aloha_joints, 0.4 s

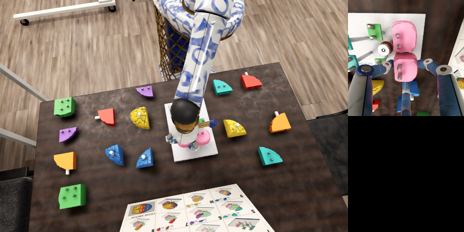R joints 23 58 -18 73 20 52 -1, 543 -314 858, 2 0 -100, 71 -71 1, 50, tips 0 -33 146, 28 17 146, -28 16 146. Torso joints 572. Base. Camera 718 -415 1566, -36 14 -92, 43 90 -3
[0.403, 1.011, -0.311, 1.274, 0.354, 0.899, -0.012, 0.35, 0.000, -0.033, 0.146, 0.028, 0.017, 0.146, -0.028, 0.016, 0.146, 0.572, 0.000, 0.000, 0.000]

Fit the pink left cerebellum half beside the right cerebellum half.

[0.411, 1.011, -0.290, 1.304, 0.364, 0.861, -0.042, 0.24, 0.000, -0.018, 0.140, 0.009, 0.003, 0.138, -0.009, 0.007, 0.139, 0.572, 0.000, 0.000, 0.000]
